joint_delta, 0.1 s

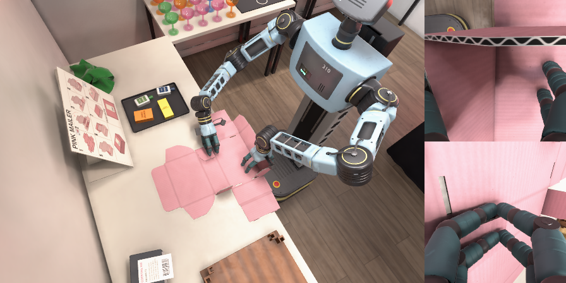R joints 37 25 -42 78 -103 65 120, 544 -41 839, 13 69 -71, 5 71 70, 0, tips 19 -4 130, 19 8 131, -19 10 131, -19 -2 128. L joints 97 32 -121 111 -95 62 72, 402 104 839, 1 0 -100, 99 -11 1, 108, tips 19 61 133, 19 -63 131, -19 -62 132, -19 61 132. Torso joints 698. Base. Camera 836 417 1886, -26 -42 -87, -86 50 2

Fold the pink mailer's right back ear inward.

R500498499496500500496500t500502499i500493497m500492497r500499501 L493483516439534510447499t500502499i500501500m500503502r500502499 B500500500
